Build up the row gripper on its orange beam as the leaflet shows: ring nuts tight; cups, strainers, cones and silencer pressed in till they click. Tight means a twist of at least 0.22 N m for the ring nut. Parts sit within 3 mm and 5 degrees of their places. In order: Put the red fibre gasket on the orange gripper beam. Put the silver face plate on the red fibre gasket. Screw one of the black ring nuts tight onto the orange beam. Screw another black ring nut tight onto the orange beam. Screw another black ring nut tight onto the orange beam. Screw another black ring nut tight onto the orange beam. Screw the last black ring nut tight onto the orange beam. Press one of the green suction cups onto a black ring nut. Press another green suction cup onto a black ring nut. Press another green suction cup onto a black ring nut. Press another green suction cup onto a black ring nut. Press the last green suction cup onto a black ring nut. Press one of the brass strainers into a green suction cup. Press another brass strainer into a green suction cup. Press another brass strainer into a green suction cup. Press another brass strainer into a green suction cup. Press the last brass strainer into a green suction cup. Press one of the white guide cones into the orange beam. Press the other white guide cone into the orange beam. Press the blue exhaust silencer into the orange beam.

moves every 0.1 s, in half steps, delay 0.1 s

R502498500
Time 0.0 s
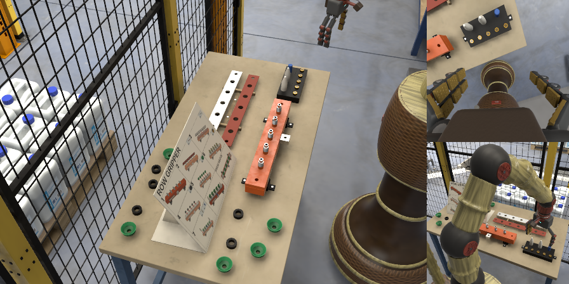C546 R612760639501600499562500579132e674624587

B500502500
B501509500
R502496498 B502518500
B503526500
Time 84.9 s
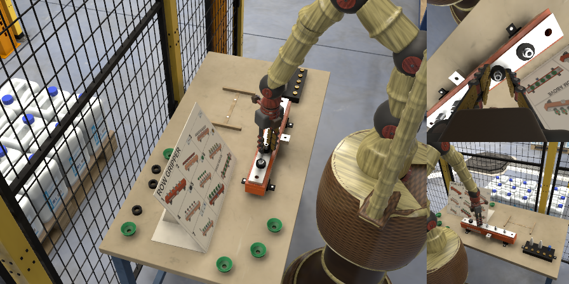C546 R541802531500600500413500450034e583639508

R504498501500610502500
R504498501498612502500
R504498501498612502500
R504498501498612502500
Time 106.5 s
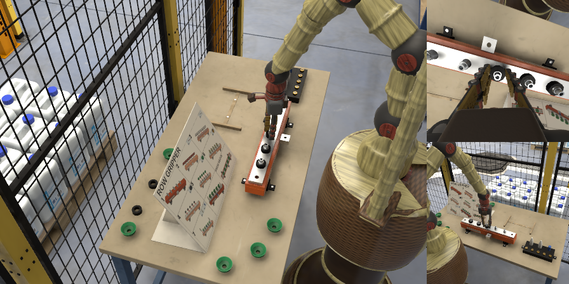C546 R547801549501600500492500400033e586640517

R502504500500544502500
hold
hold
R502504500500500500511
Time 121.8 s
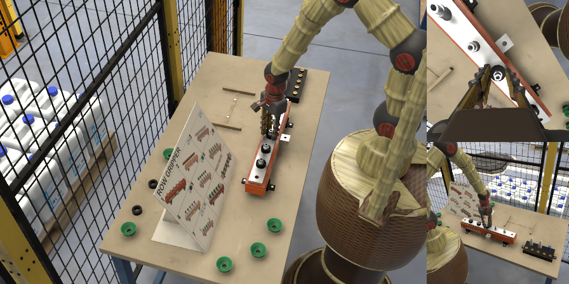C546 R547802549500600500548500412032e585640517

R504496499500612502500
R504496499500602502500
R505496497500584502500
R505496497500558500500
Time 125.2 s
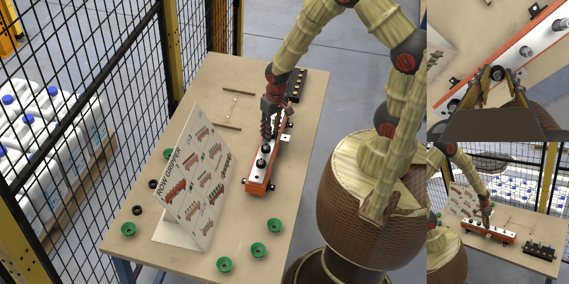C546 R547803549500600500582500557034e585640517

hold
R500496498500504500500
R500496498500528500500
R502496498500558500500
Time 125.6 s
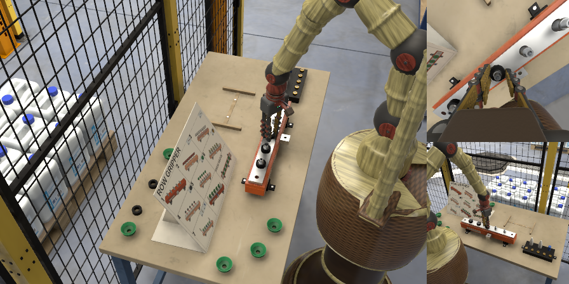C546 R547803549500600500583500556033e585640517

R502496498500586502500
R502496498500606502500
R502496500500614502500
R502496500498616502500
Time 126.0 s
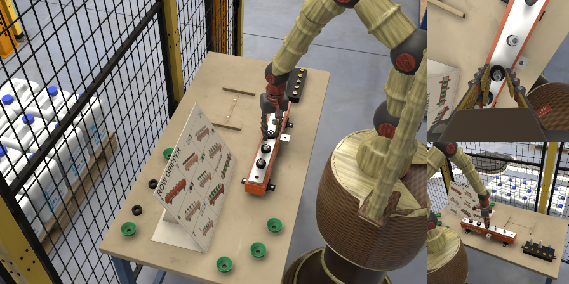C546 R547803549500600500600500503033e585640517

R502496500500616502500
R502496500500616502500
R504496501500616502500
R504496501500614502500
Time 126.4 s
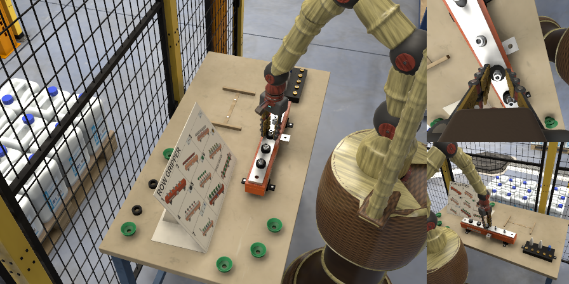C546 R547803549501600500569499427033e585641517

R504496501500598502500
R504496499500578502500
R506496499500546500500
hold
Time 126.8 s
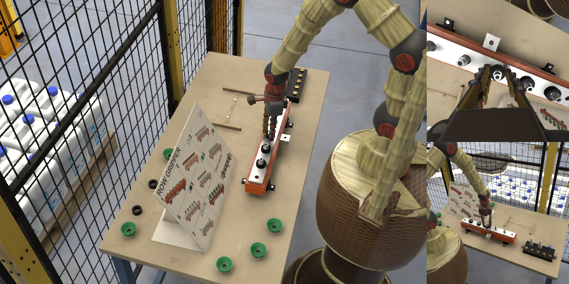C546 R546803549499600500506500400033e585641517

R508496497500506498500
hold
hold
R508496497500502498520
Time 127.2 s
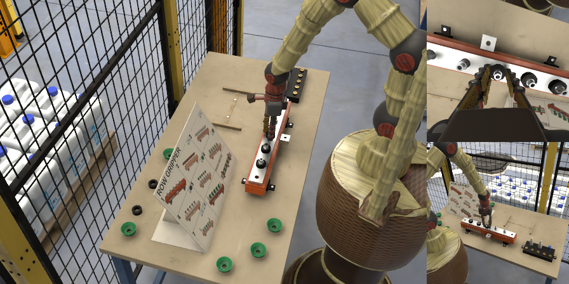C546 R546803549499600500499500400032e586640517

hold
hold
hold
hold
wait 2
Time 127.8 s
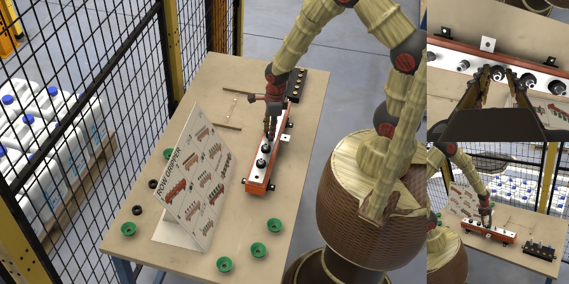C546 R547803549500600500498500400036e586640517

hold
R502496502
R504482501
R502462500
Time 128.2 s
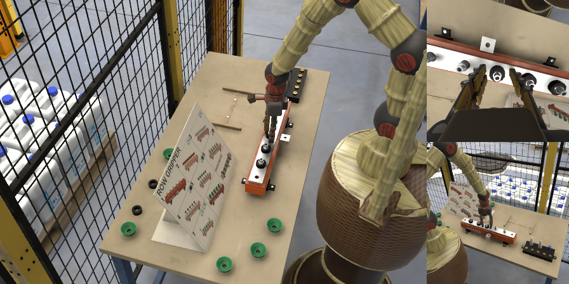C546 R547802549500600500498500400052e585640517

R496438501500498500500
R487422504500494500500
R464426513500484500500
R441442520500474500503
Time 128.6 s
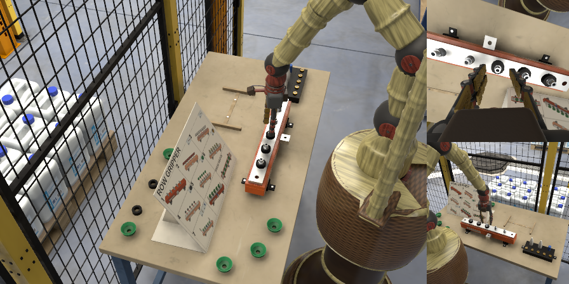C546 R546791549500600500500500400052e591635512

R421468527498468500500
R411490530498464500500
R409506532500462500500
R409512530500460500500
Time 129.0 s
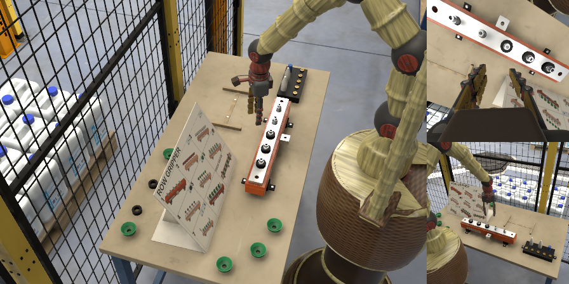C546 R530784554500600500521500402054e586635513

R411514530500460502500
R409514532502460502500
R404518533502460502500
R396520534502458502500
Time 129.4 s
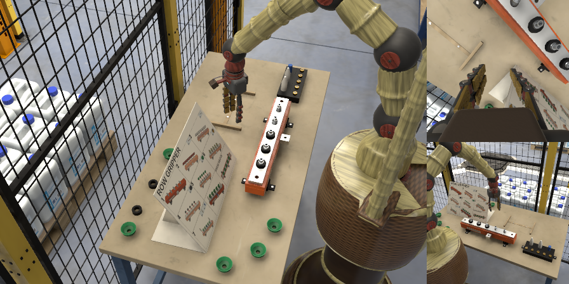C546 R510788561501600500549499413055e572644519

R390522535500452502500
R384522532500448502500
R384526524501446504500
R386526508501444504500
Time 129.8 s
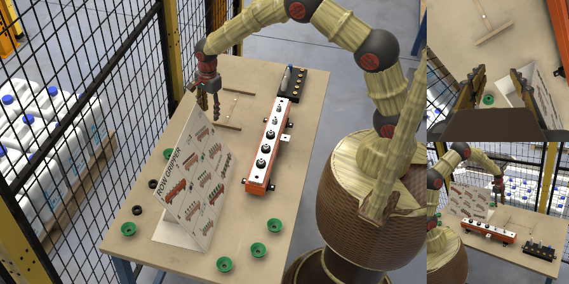C546 R490792567502600500572499431055e557657525

R393526485502442502500
R400526464502442502500
R414528437501442504500
R427528419499442504500
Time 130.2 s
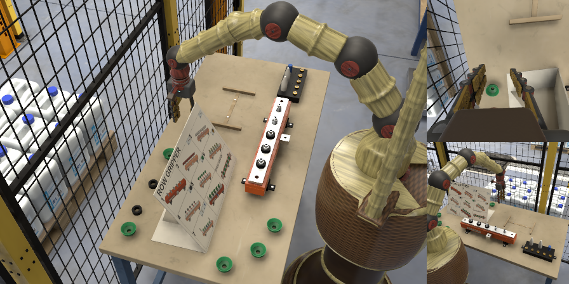C546 R463799566502600500595498470055e542672526

R441526401500442502500
R449524388500444502500
R456524379500448502500
R462524380500450502500
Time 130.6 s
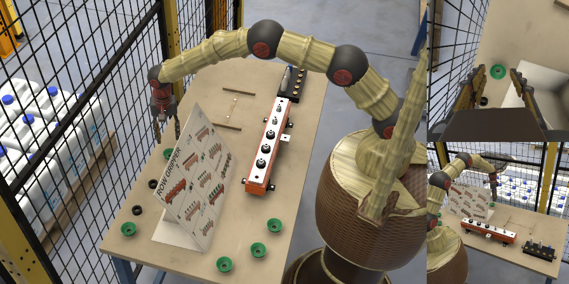C546 R449806546501600500599499512055e534679516

R467520386500454502500
R470518397500458502500
R475516416500464502500
R481512433498472502500
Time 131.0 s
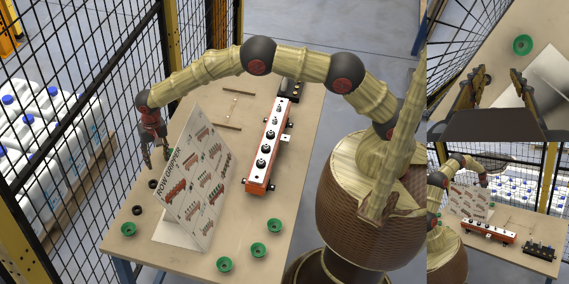C546 R441811522501600501590499544055e528683504

R486506454498482502500
R494502471500488502500
R498498486
hold
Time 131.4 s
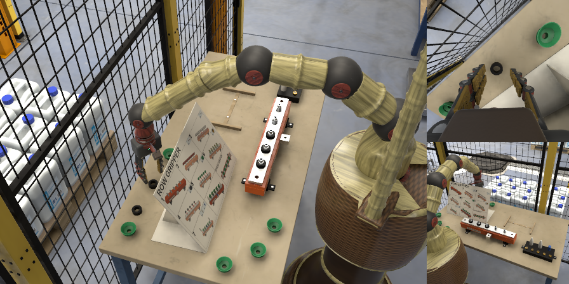C546 R438814511500600501582500558055e526686498

R504494501498500500500
hold
hold
R502510500
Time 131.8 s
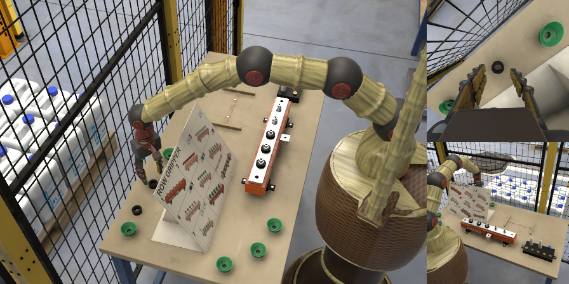C546 R438814511500600500581500559055e526686498

R502524498
R504538499
R504540501
R504534501
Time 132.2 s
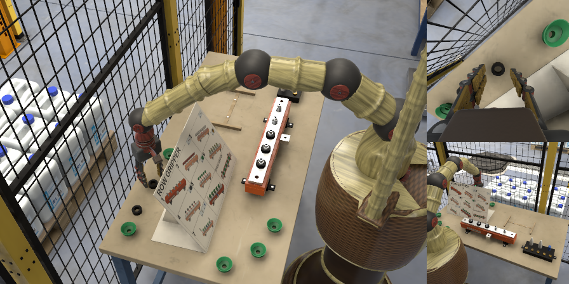C546 R437819511500600500581500559055e525690498

R504522501
R504508501
hold
hold
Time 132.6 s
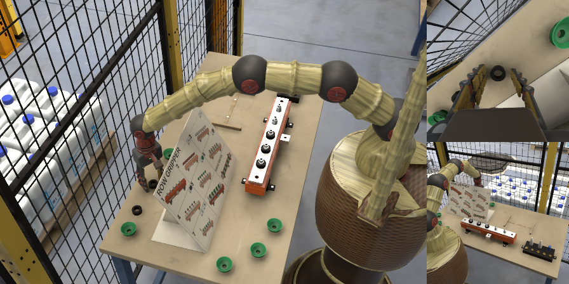C546 R438825511500600500581500559055e524694498

R502496498500498500467
hold
R502496500
hold
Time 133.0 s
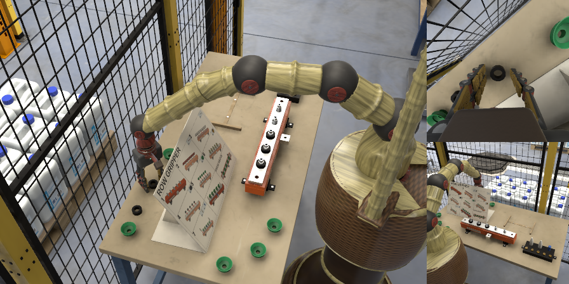C546 R438825511500600500581500559055e524694498

hold
hold
hold
hold
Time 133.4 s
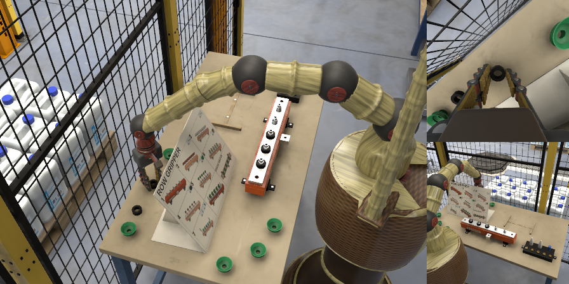C546 R438825511500600500581500559034e524694498

hold
hold
hold
hold
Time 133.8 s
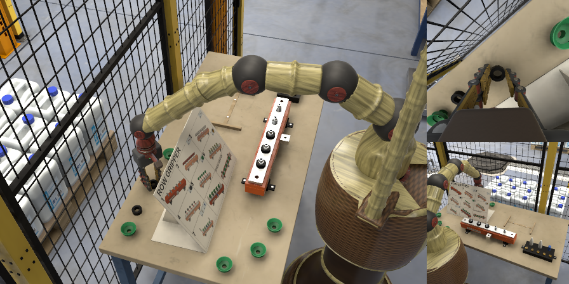C546 R438825511500600500581500559033e524694498

R504480501
R504460501
R507434509500496502500
R511420522500490500500
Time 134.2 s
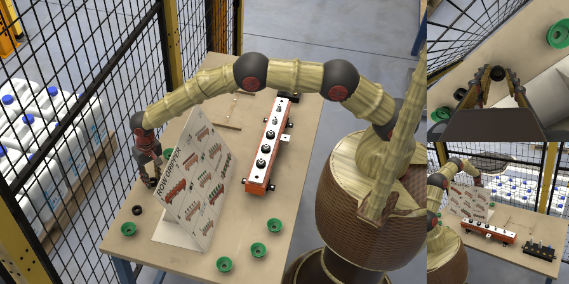C546 R437820511500600500580500559033e525691498

R516420545500478500500
R521432566500468498500
R527452583500460498500
R530468591500456498500
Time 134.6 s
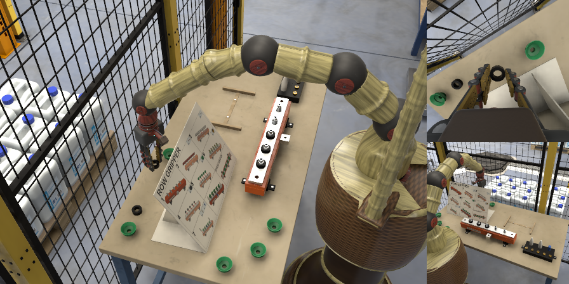C546 R441805521500600500568500573033e529681502

R531478595502454500500
R529482595502452500500
R531484595502452500500
R531486597502452500500
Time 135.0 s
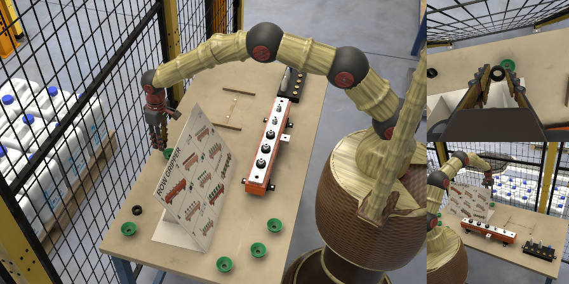C546 R446802541500600499540501592033e533677512

R534484602502448500500
R540484607502444498500
R552482606502438498500
R562482602502432500500
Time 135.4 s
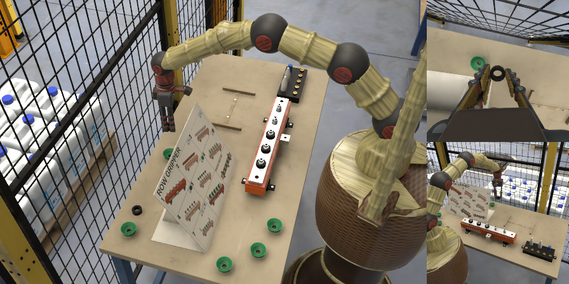C546 R452800560500600500507500600033e537677523

R579482588502428500500
R591480571502426500500
R605480545502426498500
R614482522502428498500
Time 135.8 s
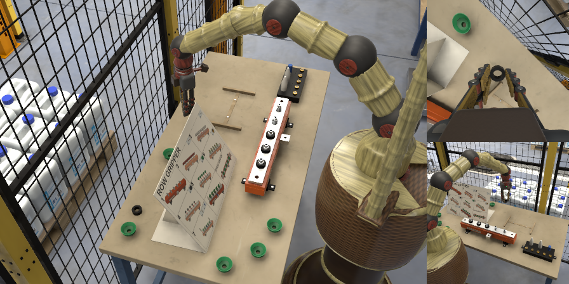C546 R470796580499600500451500587033e546671532

R623482501502430498500
R627484488500432498500
R628484478500434498500
R629484472501436496500
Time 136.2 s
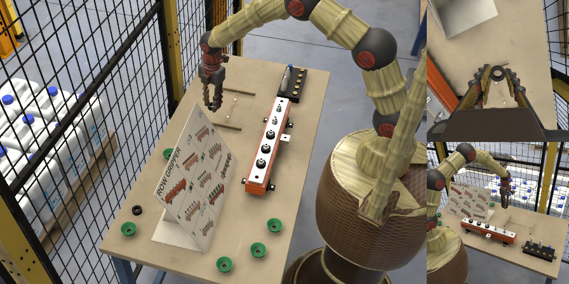C546 R495793580499600500415499553033e560657531

R629484470501438496500
R629486470499438496500
R629488470499438496500
R626488469500438498500
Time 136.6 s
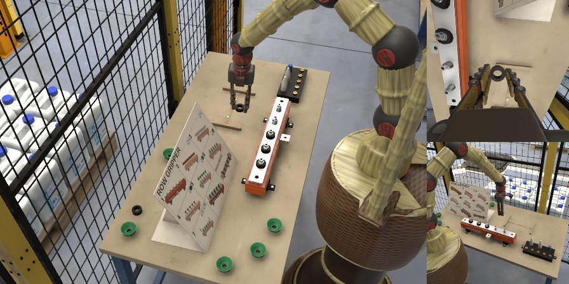C546 R522790574499600500400499510033e576645527

R617494472500442498500
R604500476500450498500
R581506481501460496500
R563508485501470496500
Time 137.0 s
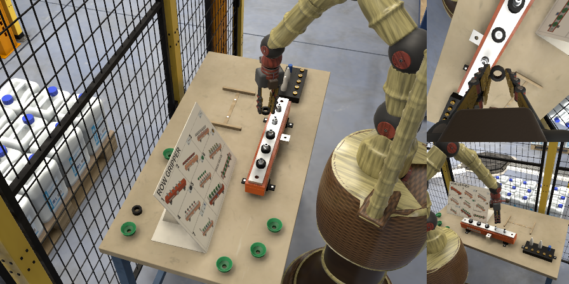C546 R545790569499600501404499471033e589638522

R542508490498480498500
R525508493498488500500
hold
R504500499
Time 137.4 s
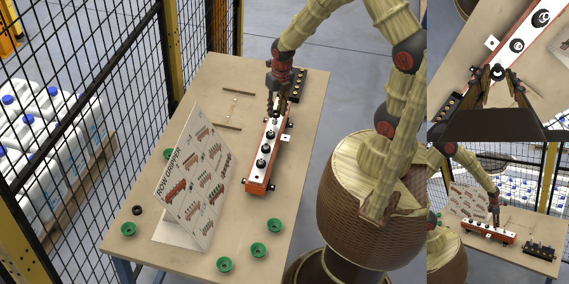C546 R553792567500600500409499458033e593637521

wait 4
R502498498
hold
hold
hold
R500508498500496500500
R501518496500492500500
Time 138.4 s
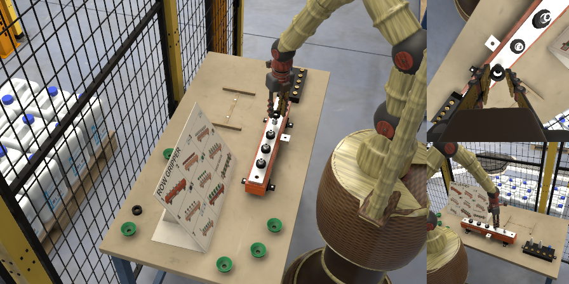C546 R553792567500600500409500458033e593637521

R501522496
R502520500502498500500
R502518500
R502518500
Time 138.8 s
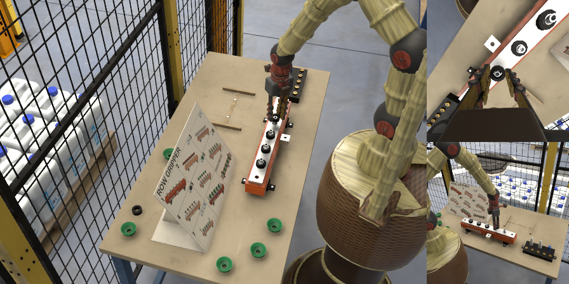C546 R553797566500600500411500455033e591639523

R502518500
R502516500500504500500
R502510500500526500500
R502504498500554502500
